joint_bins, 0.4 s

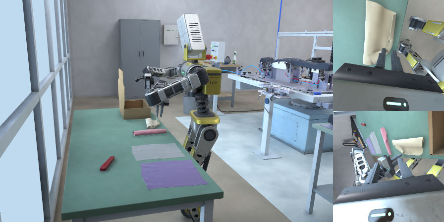R joints 40 72 -39 127 -61 60 -139, 336 -134 211, 1 82 -58, -1 -58 -82, 50. L joints 67 11 -90 121 64 -100 21, 267 -17 66, 9 1 -100, -99 -6 -9, 16. Torso joints 453. Base. Camera 424 1893 580, -10 -96 -25, -99 10 2

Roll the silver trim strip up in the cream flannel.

128 128 128 128 128 128 128 116 133 132 140 100 142 136 97 37 128 128 128 128
